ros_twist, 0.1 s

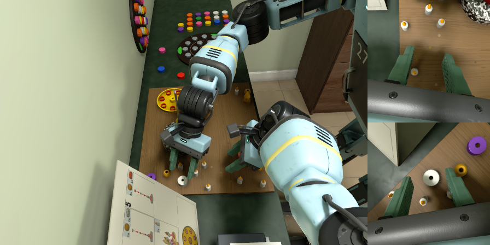R 567 123 895, 23 40 -88, 87 -50 0, 48. L 430 111 920, 50 -9 -86, -17 -98 0, 42. Base. Camera 498 485 1535, 8 -64 -77, -100 -3 -8

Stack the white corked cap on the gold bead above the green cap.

right_twist: {linear: {x: 0.003, y: 0.006, z: -0.053}, angular: {x: 0.00, y: 0.00, z: 0.00}}
right_gripper: {position: 0.048}
left_twist: {linear: {x: 0.000, y: 0.000, z: 0.000}, angular: {x: 0.00, y: 0.00, z: 0.00}}
left_gripper: {position: 0.042}
cmd_vel: {linear: {x: 0.000, y: 0.000}, angular: {z: 0.00}}
